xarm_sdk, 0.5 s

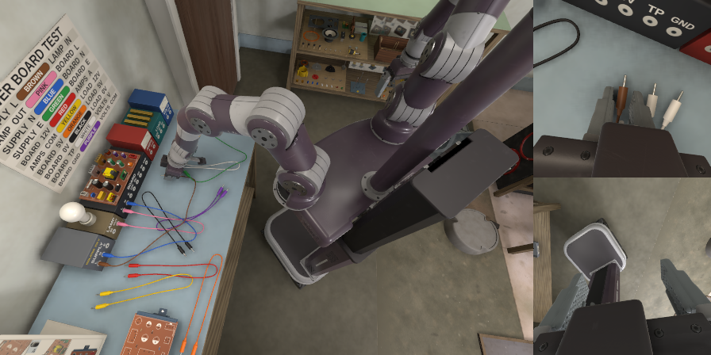R 189 -353 226, 0 0 -100, -35 -94 0, 94. L 445 473 17, 27 42 -87, 84 -54 0, 23. Base. Camera -104 428 872, 35 -27 -90, -56 -82 4
right.set_servo_cartesian([189.3, -353.3, 225.5, 179.8, 0.0, -20.4])
right.set_gripper_position(850)
left.set_servo_cartesian([445.4, 473.2, 17.4, -180.0, -29.7, 57.0])
left.set_gripper_position(206)
base.move(0.0, 0.0, 0.0)

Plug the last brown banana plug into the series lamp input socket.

right.set_servo_cartesian([189.1, -353.5, 225.4, 179.8, 0.0, -20.4])
left.set_servo_cartesian([445.5, 473.2, 16.5, -180.0, -29.8, 57.0])
left.set_gripper_position(0)
base.move(-0.1, -0.1, 0.0)
